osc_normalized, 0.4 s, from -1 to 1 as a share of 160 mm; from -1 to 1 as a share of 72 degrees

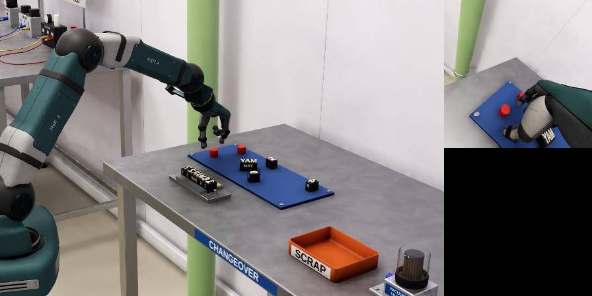R 584 399 61, -6 11 -99, 90 44 0, 29, tips 15 17 124, 15 77 125, 6 43 74. Camera 161 -1451 736, 22 91 -34, 97 -23 2

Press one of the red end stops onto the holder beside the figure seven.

[0.022, 0.094, -0.028, 0.009, 0.007, 0.001, 0.41, 0.000, 0.000, 0.000, 0.000, 0.000, 0.000, 0.000, 0.000, 0.000]
